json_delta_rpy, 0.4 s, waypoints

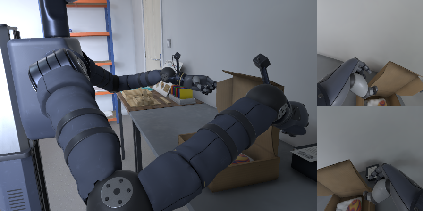R 590 -290 222, 23 81 -54, 96 -27 0, 24, tips 15 20 124, 15 74 126, 7 43 74, -10 40 66, -21 39 59. L 610 107 233, 18 -92 -34, -98 -19 -2, 26, tips 15 -18 125, 15 -75 125, 6 -43 74, -10 -40 66, -21 -39 60. Base. Camera 136 -804 433, 25 94 -25, 96 -27 -4

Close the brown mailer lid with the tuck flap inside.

{"right": {"position": {"x": 22.4, "y": -6.1, "z": 4.4}, "rotation": {"roll": 2.6, "pitch": -0.8, "yaw": 10.9}, "grip": 0.26, "thumb": {"thumb_x": 0.1, "thumb_y": -0.4, "thumb_z": 0.0}, "index": {"index_x": -0.7, "index_y": -0.1, "index_z": 0.0}, "middle": {"middle_x": 0.0, "middle_y": 0.1, "middle_z": -0.4}, "ring": {"ring_x": -0.1, "ring_y": -0.1, "ring_z": -0.3}, "little": {"little_x": 0.1, "little_y": 0.7, "little_z": -0.7}}, "left": {"position": {"x": 10.8, "y": 3.7, "z": 1.5}, "rotation": {"roll": 0.5, "pitch": 0.2, "yaw": -9.3}, "thumb": {"thumb_x": -0.2, "thumb_y": 0.2, "thumb_z": 0.0}, "index": {"index_x": 0.0, "index_y": 0.4, "index_z": 0.0}, "middle": {"middle_x": 0.0, "middle_y": 0.0, "middle_z": 0.1}, "ring": {"ring_x": -0.1, "ring_y": 0.1, "ring_z": -0.7}, "little": {"little_x": 0.3, "little_y": 0.1, "little_z": 0.0}}}
